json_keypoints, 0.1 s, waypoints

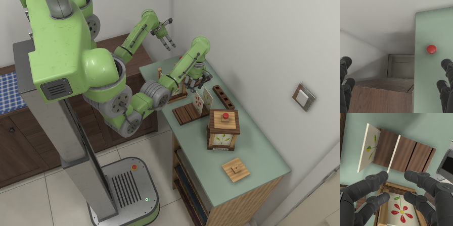R 519 34 172, -5 -1 -100, -93 -36 5, 22, tips 18 -19 146, 18 20 147, -18 19 146, -18 -19 147. L 546 467 162, 48 31 -82, 5 -95 -32, 126, tips 18 74 147, 18 -74 147, -18 -74 147, -18 74 147. Base. Camera 45 -779 1188, 23 56 -80, 92 -39 -1
{"right": {"points": [525.2, 35.4, 292.2, 539.2, 41.4, 171.3, 499.6, 26.1, 173.4], "thumb": [18.4, -18.9, 146.3], "index": [18.4, 19.6, 146.9], "middle": [-18.4, 19.0, 146.4], "ring": [-18.4, -18.8, 146.6]}, "left": {"points": [488.3, 430.1, 261.1, 549.5, 397.8, 138.9, 542.3, 535.9, 186.1], "thumb": [18.4, 74.0, 146.6], "index": [18.4, -74.1, 146.5], "middle": [-18.4, -74.1, 146.5], "ring": [-18.4, 74.1, 146.5]}, "base": [0.0, 0.0, 0.000]}

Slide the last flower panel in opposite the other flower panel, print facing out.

{"right": {"points": [536.9, 13.2, 277.4, 551.9, 15.3, 156.4, 509.5, 10.8, 158.6], "thumb": [18.4, -19.0, 146.3], "index": [18.4, 20.8, 145.8], "middle": [-18.4, 19.6, 146.1], "ring": [-18.4, -18.7, 146.6]}, "left": {"points": [487.4, 428.9, 261.2, 549.0, 397.5, 139.0, 541.6, 535.2, 187.1]}, "base": [-0.3, -0.6, 0.000]}
